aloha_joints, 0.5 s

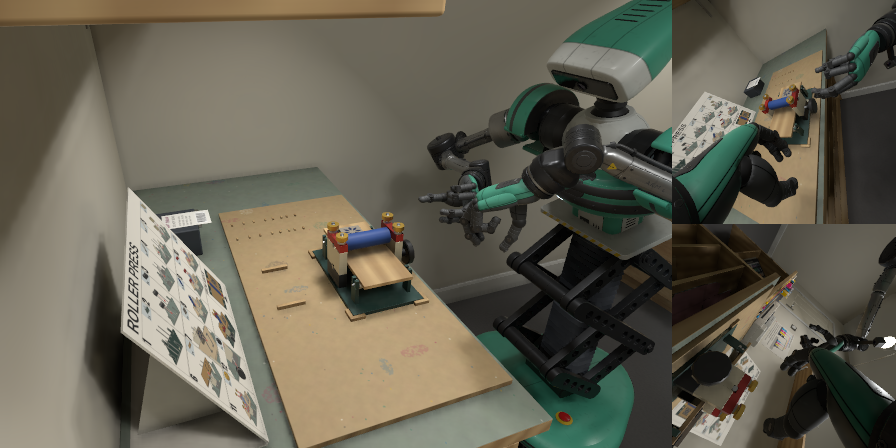R joints 53 51 -62 138 -18 -41 -17, 516 -20 960, 100 -1 2, 1 100 1, 72, tips 15 3 124, 24 90 125, 6 90 125, -10 40 66, -21 39 60. L joints 107 63 -73 100 106 -74 -17, 543 205 1004, 0 0 -100, -57 82 0, 30, tips 15 -24 124, 24 -69 125, 6 -70 125, -10 -41 66, -21 -39 59. Torso joints 161. Base. Camera 1056 765 1415, -32 -82 -47, -93 36 1
[1.862, 1.092, -1.269, 1.741, 1.842, -1.292, -0.292, 0.31, 0.015, -0.024, 0.124, 0.024, -0.069, 0.125, 0.006, -0.070, 0.125, -0.010, -0.041, 0.066, -0.021, -0.039, 0.059, 0.922, 0.887, -1.086, 2.408, -0.320, -0.711, -0.305, 0.75, 0.015, 0.003, 0.124, 0.024, 0.090, 0.125, 0.006, 0.090, 0.125, -0.010, 0.040, 0.066, -0.021, 0.039, 0.060, 0.161, 0.000, 0.000, 0.000]

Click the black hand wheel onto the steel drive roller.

done
